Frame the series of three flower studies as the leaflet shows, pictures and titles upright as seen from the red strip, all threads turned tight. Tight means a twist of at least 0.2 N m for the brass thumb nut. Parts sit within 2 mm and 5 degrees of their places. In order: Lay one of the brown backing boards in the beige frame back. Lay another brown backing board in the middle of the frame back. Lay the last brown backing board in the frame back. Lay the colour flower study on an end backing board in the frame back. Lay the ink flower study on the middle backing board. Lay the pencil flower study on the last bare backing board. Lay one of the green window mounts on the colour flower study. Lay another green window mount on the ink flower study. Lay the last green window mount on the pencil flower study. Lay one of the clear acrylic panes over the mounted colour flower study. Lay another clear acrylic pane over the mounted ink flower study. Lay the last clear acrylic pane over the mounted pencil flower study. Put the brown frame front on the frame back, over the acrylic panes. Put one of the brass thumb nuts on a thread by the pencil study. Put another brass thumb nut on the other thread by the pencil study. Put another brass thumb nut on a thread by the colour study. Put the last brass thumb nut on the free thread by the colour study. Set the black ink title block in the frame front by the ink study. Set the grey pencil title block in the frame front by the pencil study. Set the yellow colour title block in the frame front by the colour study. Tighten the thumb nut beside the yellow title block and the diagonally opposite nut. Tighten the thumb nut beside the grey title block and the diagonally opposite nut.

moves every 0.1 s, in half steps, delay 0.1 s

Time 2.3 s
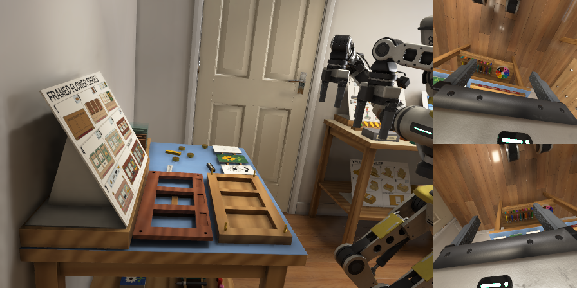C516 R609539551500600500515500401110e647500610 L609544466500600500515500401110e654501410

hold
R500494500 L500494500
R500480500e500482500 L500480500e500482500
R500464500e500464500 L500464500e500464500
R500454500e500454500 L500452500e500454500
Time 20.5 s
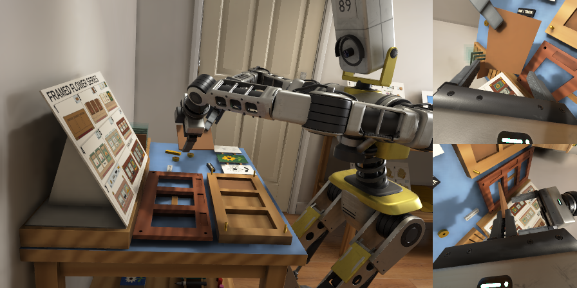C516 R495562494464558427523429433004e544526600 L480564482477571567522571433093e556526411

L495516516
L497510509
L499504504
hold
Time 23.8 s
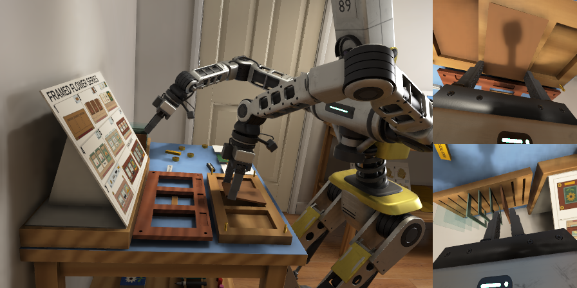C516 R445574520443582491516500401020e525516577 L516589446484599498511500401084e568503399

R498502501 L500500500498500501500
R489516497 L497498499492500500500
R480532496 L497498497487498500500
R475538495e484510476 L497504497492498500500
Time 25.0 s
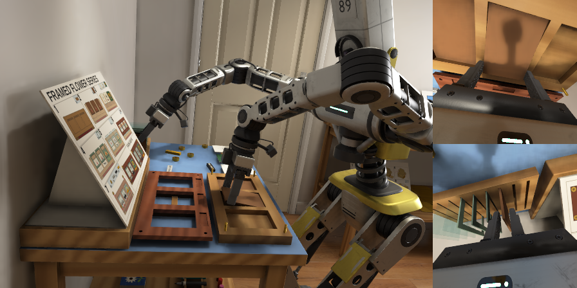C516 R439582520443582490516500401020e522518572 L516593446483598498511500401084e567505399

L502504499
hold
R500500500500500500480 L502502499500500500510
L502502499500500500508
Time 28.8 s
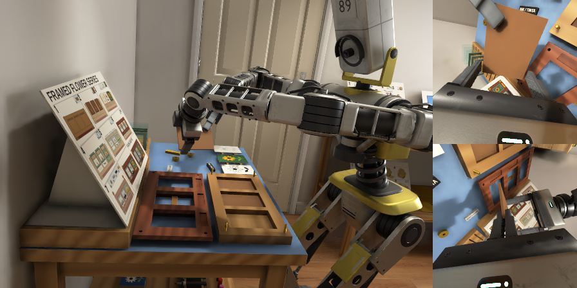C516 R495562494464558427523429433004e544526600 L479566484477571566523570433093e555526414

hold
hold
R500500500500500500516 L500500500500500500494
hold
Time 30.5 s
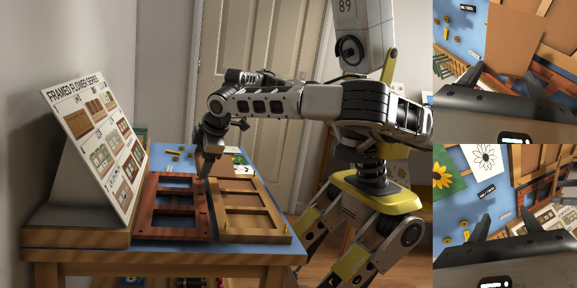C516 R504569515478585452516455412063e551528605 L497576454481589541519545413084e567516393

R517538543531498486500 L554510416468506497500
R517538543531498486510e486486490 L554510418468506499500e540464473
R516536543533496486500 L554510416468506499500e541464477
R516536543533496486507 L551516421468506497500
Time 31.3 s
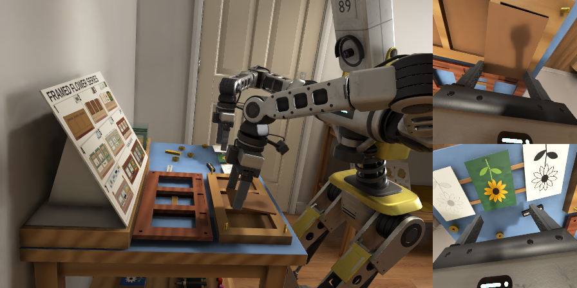C516 R512587533498600495515496401097e544525600 L518584421484599500511502401084e582505382

R502522506 L501520497
L500504500
hold
hold
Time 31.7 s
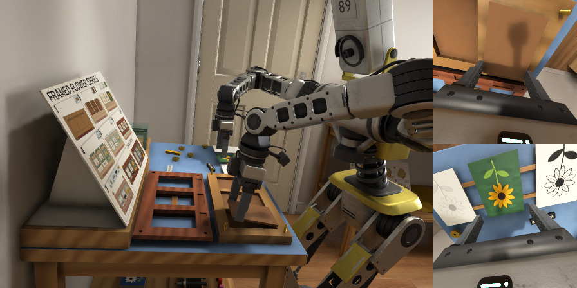C516 R512592535500600500515500401097e542525599 L519589420484599498511500401084e581507382

R502510499 L496498499493500498500
R504522499500500500496 L493498498487498498500
R503528501 L495504497
R503524501 L500510500
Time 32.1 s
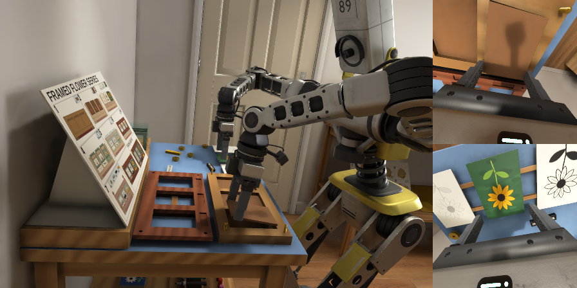C516 R513594535500600500515500401093e542525599 L518589420485599493512495401084e579506384

R502514499 L501508502
L499504504502502499500
L501506502506502500500
R500500500 L502512499511502501500
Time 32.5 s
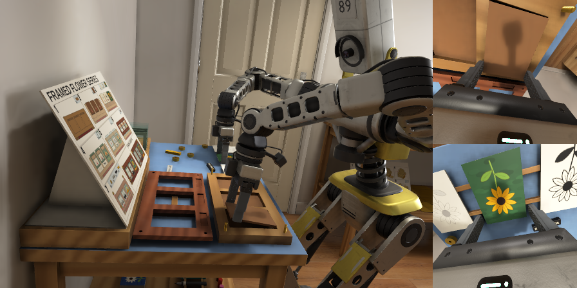C516 R513598535500600500515500401093e542526599 L518590420485599493511494401084e579507385

L504516499509500501500
L504514501
L503510501
hold
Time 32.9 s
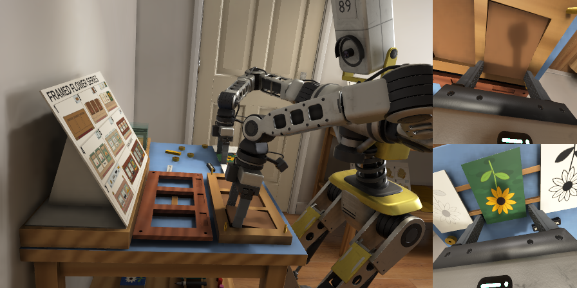C516 R513598535500600500515500401093e542526599 L518593420484599498511500401084e580509382

hold
hold
R500500500500500500487 L502500499500500500510
L502500499500500500508
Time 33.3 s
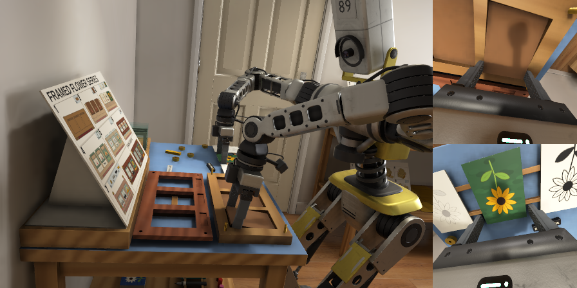C516 R513598535500600500515500401093e542526599 L518594420484599498511500401084e580510382

hold
hold
R500488500500500500494 L499486498
R499464498 L499464498e511478501
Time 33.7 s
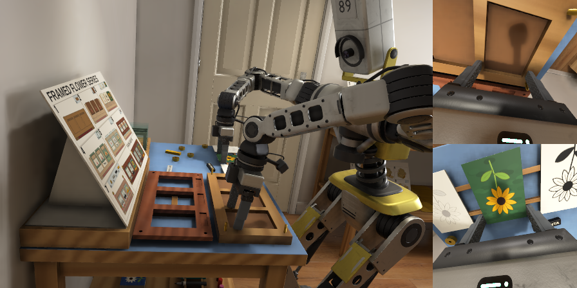C516 R513598535500600500515500401084e542526599 L519594420485599498511500401092e580509382

R499446484501500502500 L510446486501500497500
R500440460 L526438463501500496500
R500450433499500504500 L542450439500500494500
R499470410499502504500 L552472425500500494500
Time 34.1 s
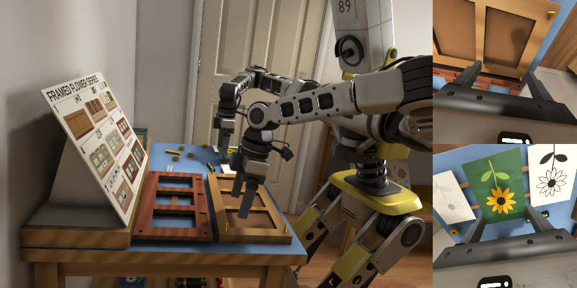C516 R513588531499600500515500401084e540523597 L521584417486599498511500401092e585505380

R498488398499502504500 L557490420501500491503
R498494394498502507500 L558494417501500491500e575536452
R500492393498502507500 L558494417501500491500
R500492393498502507500 L559496415500500492500
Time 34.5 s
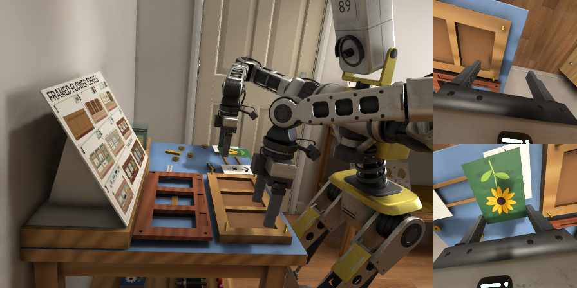C516 R512584510495600500514501401084e527515580 L533579400491600499511500401095e601508370

R498494394497502505500e462478399 L558494417500500492500
R499494396497502505500e471480398 L559494419500500492500e567536479
R500496398498502507500e478486402 L552494425500500492500
R500506404498500507500e484496402 L544496434500500494503
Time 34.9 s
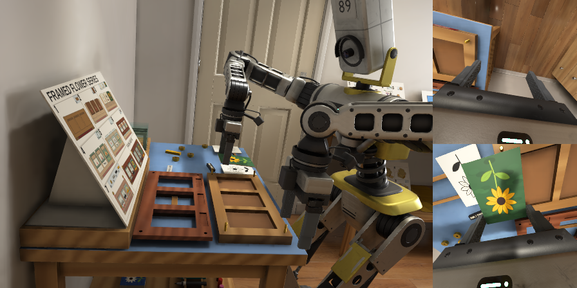C516 R512582488491600499512500401084e518510558 L545578382496600500510500401095e617515364

R500524425499500504500 L530496455501500496500
R500542458499500503500
R500540485
R499520498 L499498503
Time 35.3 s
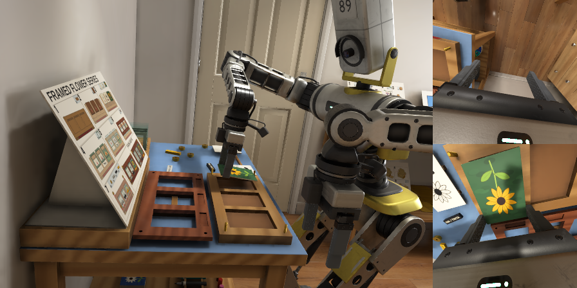C516 R513588471488599499512500401084e515513541 L552578372500600501510501401098e624518363

R500504500
hold
hold
R501504502506502500500
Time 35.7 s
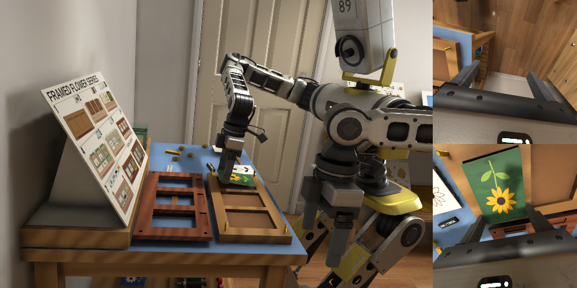C516 R513590471488599499512500401084e515513541 L552577373500600500510500401098e624518363

R501506504513502500500
R501510502511502501500
R500512500
R501508497 L500500500
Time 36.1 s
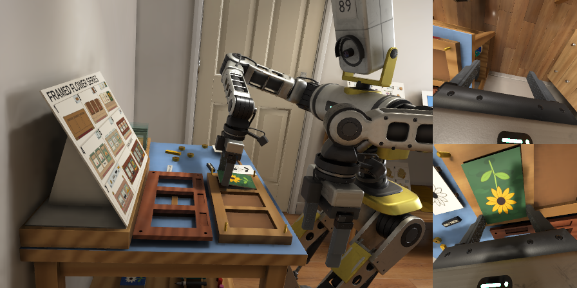C516 R513591472487599505510506401084e515513538 L552577373500600500510500401098e623518363

R501504496496500499500
R501506497491498499500
R502512499489498499500
R503510501492500500500
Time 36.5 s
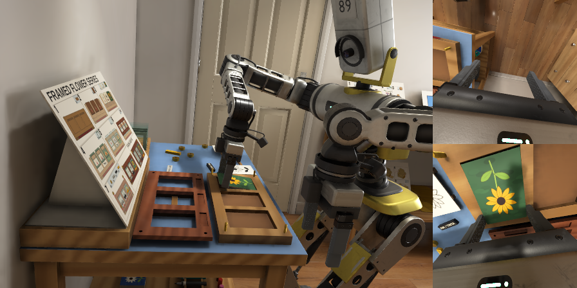C516 R513593471488599501511502401084e515514538 L552577373500600500510500401098e623518363

R503506501
R503502501
hold
hold
R500500500500500500510
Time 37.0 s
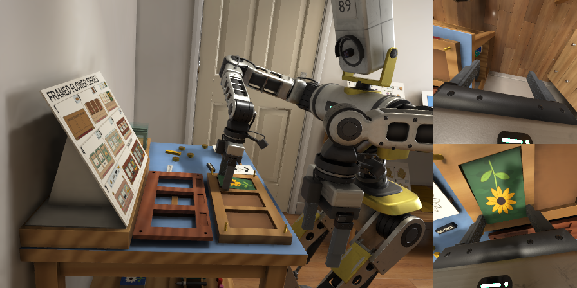C516 R513594471487599498511500401084e515515540 L552577373500600500510500401098e624518363

R500500500500500500508
hold
hold
R501488502
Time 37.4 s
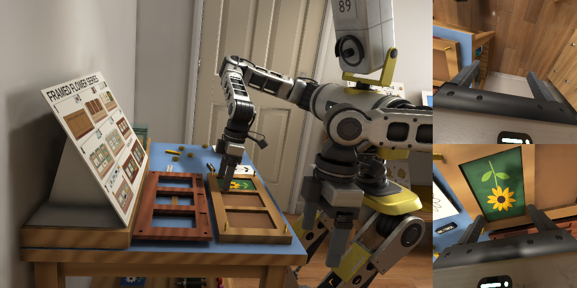C516 R513594471487599498511500401092e515515540 L552577373500600500510500401098e624518363

R501466502
R503450516501500497500
R504444541501498496500
R506456565500496494503
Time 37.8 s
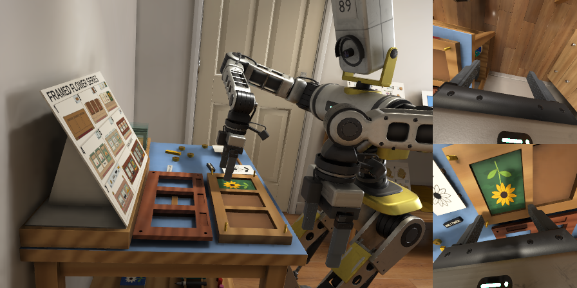C516 R514585476489599499511500401092e516511546 L552577372500600500510500401098e624518363

R508478586501496491500
R511496597503498489504e522502598
R510502601503498489500e530504596
R509510591501496491505e530518591
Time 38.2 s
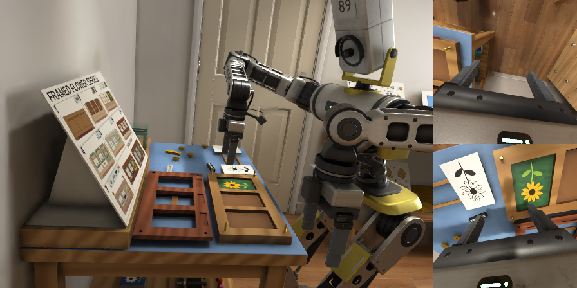C516 R516582495496600499514500401096e521511566 L552577373500600500510500401098e624518363

R509528577502496493500e526526570
R506544555503498495500
R502550527
R500540508
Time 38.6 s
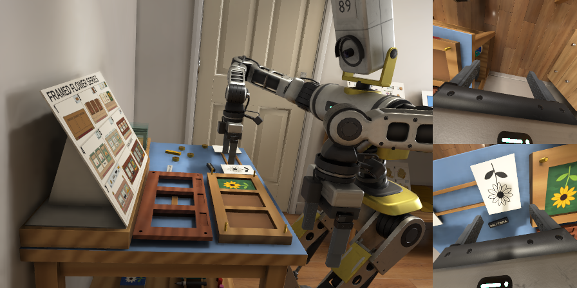C516 R517589507500600500515500401097e524516576 L552577373500600500510500401098e624518363

R500520500
hold
hold
hold
R500510500
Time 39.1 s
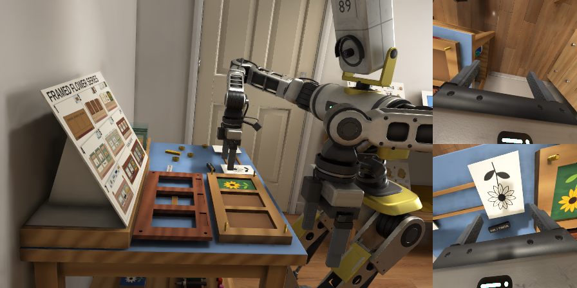C516 R517593507499600500515500401097e524518576 L552577373500600500510500401098e624518363

R500520500499500498496
R500526500
R497524499
R499514498
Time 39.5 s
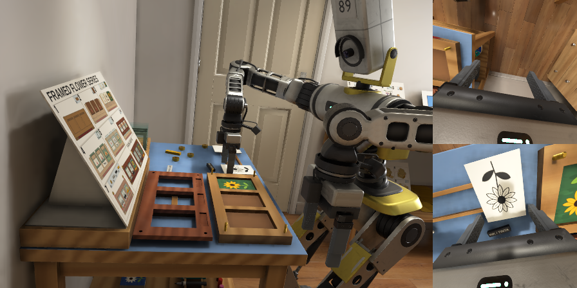C516 R517597507500600500516500401093e523520576 L552577373500600500510500401098e624518363

R500504500
hold
R500500500501500502487
hold
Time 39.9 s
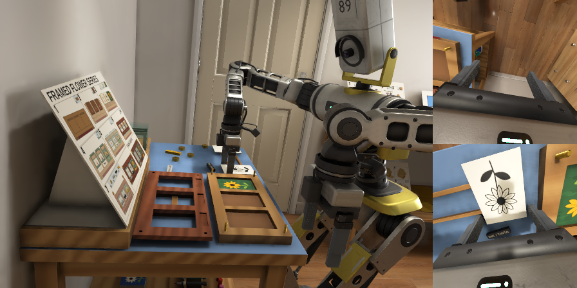C516 R517598507500600500515500401090e523520576 L552577373500600500510500401098e624518363

R500500500500500500500
hold
R500496500500500500494
R499478498
R498456494
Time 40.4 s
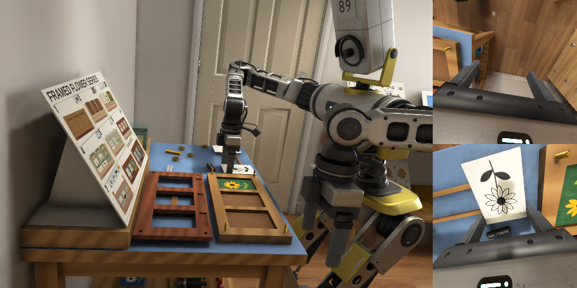C516 R517597507500600500516500401084e523520576 L552577373500600500510500401098e624518363

R499442475
R500442452501502502500e488464460
R500460425499502504500e476466430
R498478406500502506500e471474406
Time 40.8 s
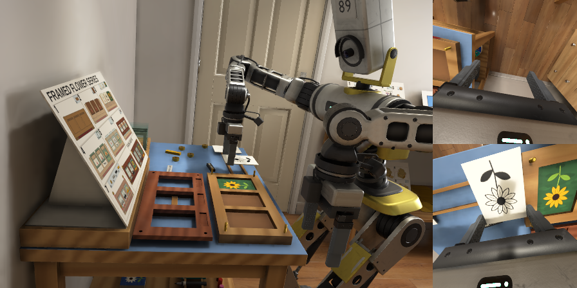C516 R517586500499600500515500401084e522515572 L552577373500600500510500401098e624518363

R498492398500502506500e472484398
R499494396498502507500e479490400
R499494396497502505500e488492399
R497492396498502507500
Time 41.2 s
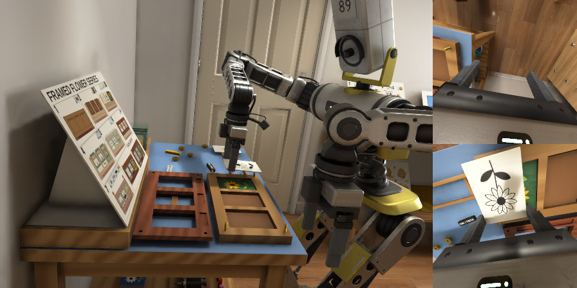C516 R517583478494600500513501401084e517511551 L552577373500600500510500401098e623518363

R498494398498502507500
R500496399498502507500
R500504404497502505500
R498514413497502505500
